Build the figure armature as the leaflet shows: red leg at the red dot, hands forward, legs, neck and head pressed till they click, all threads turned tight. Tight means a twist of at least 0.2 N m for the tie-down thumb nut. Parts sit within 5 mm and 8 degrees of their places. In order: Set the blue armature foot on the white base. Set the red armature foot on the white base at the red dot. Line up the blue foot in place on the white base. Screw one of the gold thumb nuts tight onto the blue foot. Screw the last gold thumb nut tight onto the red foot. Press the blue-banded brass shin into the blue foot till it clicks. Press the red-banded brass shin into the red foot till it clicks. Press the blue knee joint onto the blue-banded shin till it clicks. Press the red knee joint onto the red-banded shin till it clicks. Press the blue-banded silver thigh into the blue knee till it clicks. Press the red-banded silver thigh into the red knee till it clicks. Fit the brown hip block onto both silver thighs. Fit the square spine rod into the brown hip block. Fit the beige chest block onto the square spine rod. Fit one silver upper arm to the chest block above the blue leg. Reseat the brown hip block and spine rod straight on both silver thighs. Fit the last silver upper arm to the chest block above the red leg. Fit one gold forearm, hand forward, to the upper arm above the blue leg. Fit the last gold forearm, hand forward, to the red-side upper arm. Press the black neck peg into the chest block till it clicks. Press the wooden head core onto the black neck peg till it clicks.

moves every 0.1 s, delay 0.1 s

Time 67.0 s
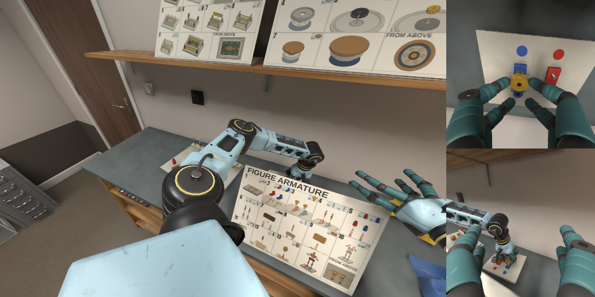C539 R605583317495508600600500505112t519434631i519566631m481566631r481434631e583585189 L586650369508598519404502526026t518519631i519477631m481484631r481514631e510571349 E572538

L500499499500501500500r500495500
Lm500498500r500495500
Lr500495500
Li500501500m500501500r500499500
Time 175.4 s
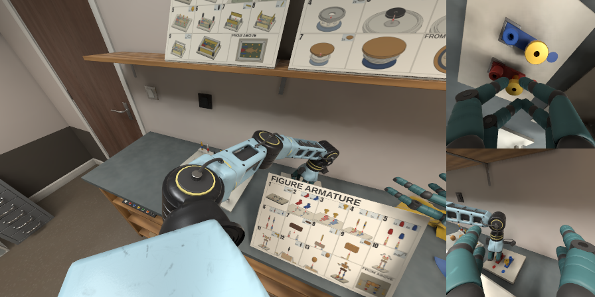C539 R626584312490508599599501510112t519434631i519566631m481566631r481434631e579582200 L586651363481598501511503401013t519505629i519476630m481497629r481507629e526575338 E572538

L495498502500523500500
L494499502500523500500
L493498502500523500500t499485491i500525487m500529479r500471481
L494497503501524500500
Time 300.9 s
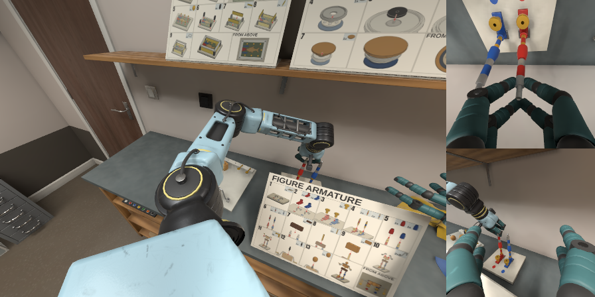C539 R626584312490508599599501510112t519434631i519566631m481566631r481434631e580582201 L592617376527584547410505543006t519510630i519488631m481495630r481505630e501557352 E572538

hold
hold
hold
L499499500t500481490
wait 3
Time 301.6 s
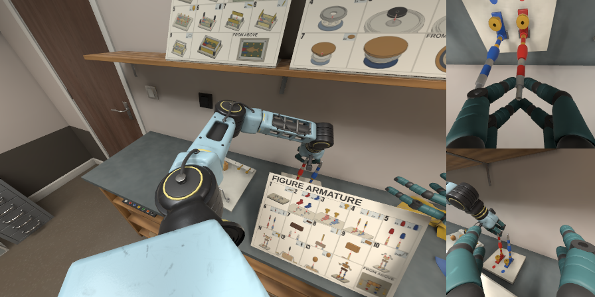C539 R626584312490508599599501510112t519434631i519566631m481566631r481434631e580582201 L592618377527584547410505543006t519510630i519488630m481495630r481505630e501557352 E572538

hold
L499501498
L499504498
L499506499
L499507499
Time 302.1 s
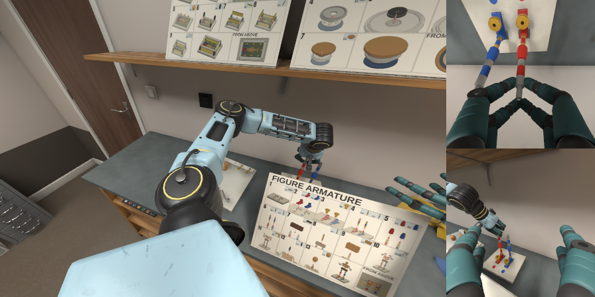C539 R626584312490508599599501510112t519434631i519566631m481566631r481434631e580582201 L592618377528584547410506543006t519510630i519488630m481495630r481505630e501557352 E572538

L499509499
L499510500
L499510501
hold
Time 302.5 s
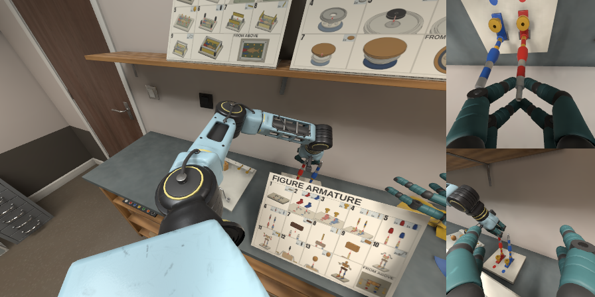C538 R627583313490508599599500510112t519434631i519566631m481566631r481434631e581582202 L593619377528584547410506543005t518510629i519489630m481495630r481505630e502558353 E572538

Lt501479489i500533479
hold
hold
L500500500500500500500
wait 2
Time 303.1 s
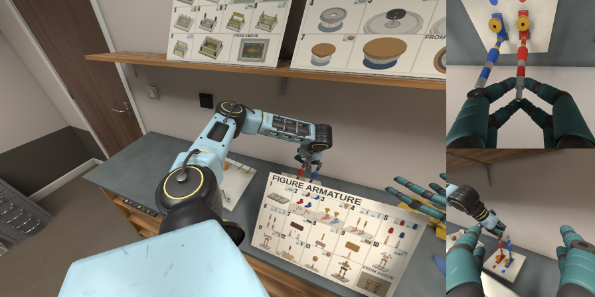C538 R627583313490508599599500510112t519434631i519566631m481566631r481434631e581582202 L593619377528584546410506543005t518510629i519488630m481495630r481505630e502558353 E572538

hold
hold
hold
L499499498m500529478r500471478
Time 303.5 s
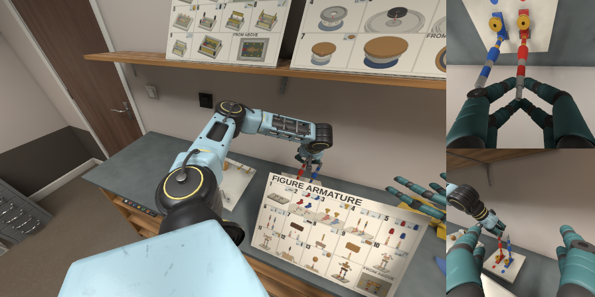C538 R626583312490508599599500510112t519434631i519566631m481566631r481434631e580582201 L592618377528584546410506543005t519510629i519488630m481495630r481505630e501558353 E572538

Lm500528478r500472478
Lt500479489
Lm500527479r500473479
Lm500526479r500474479
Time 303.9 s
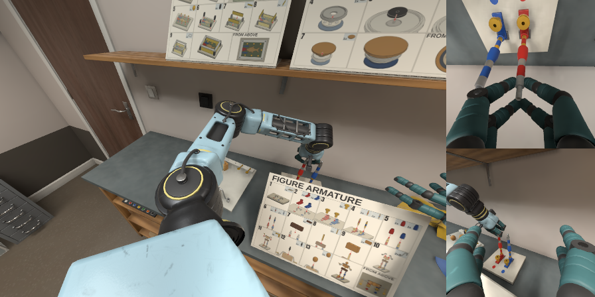C539 R626584312490508599599501510112t519434631i519566631m481566631r481434631e580582201 L592618377528584546410506543005t519510629i519488630m481495629r481505629e501558352 E572538

hold
Lm500525480r500475480
Lm500524481r500476481
L499500499t500485493i500525487m500515488r500485488
L499505499t500496498i500508497m500500497r500500497
L498509499t500501500i500499500m500491501r500509501
L498510499500500501500t500503500i500497500m500489502r500511502
Lt500505500i500495499m500487502r500513502
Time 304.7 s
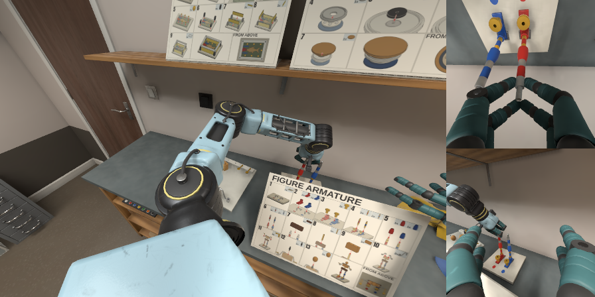C538 R626583312490508599599500510112t519434631i519566631m481566631r481434631e580582201 L592619377528584546410506543008t518511629i519487631m481493626r481507626e501558353 E572538

Lt500521501i500481500m500477503r500523503
Lt500524501i500475500m500475503r500525503
Lt500519501i500481500
Li500490500
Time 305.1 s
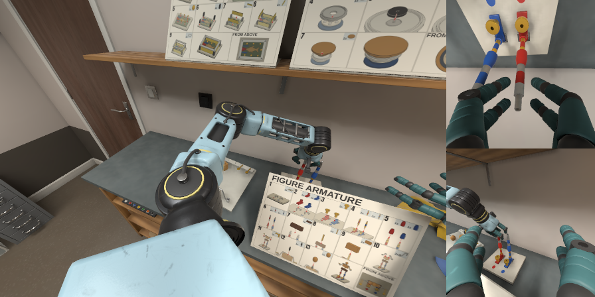C539 R626584312490508599599501510112t519434631i519566631m481566631r481434631e580582200 L592622377527584546410505543038t518528631i519473631m481472630r481527630e501559352 E572538

Lm500496500
L500497499r500501500
L500491499
L499481498m500501500
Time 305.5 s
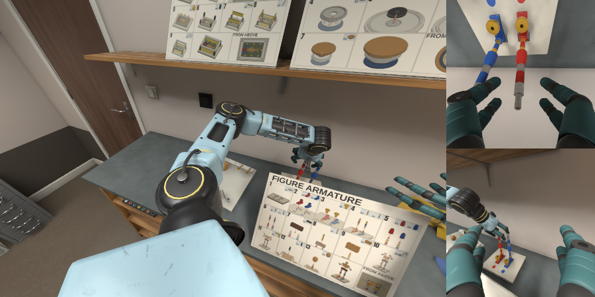C539 R626584312490508599599501510112t519434631i519566631m481566631r481434631e580582201 L592621377527584546410505543057t518536631i519463631m481462631r481538631e501559352 E572538

L496467498500499499500r500499500
L490459498499496498500
L473463500495489495500
L455476503490481492500r500499500
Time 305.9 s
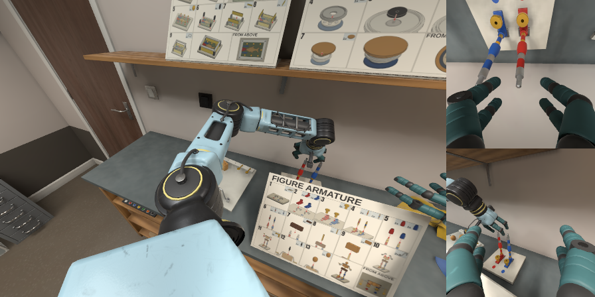C539 R626584312490508599599501510112t519434631i519566631m481566631r481434631e580582201 L591612376528584546409507542057t518536631i519463631m481462631r481538631e499557353 E572538

L440490505487474489500m500501500r500499500
L432499506485470488500
L428506505485468488500r500499500
L426509505484466488500
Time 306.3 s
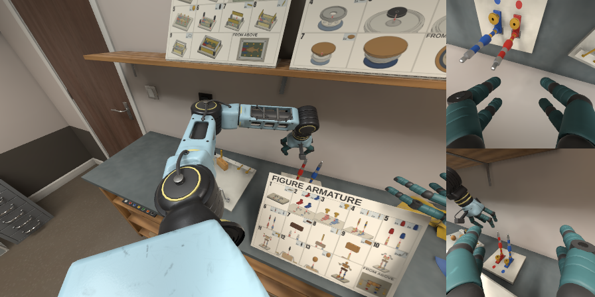C539 R626584312490508599599501510112t519434631i519566631m481566631r481434631e580582201 L574607378526587542404522515057t518536631i519463631m481463631r481537631e482558354 E572538

L426512505484466489500
L426514505485465489500e440517479
L426515505485465490500e441519474
L427517505485464491500e445520470
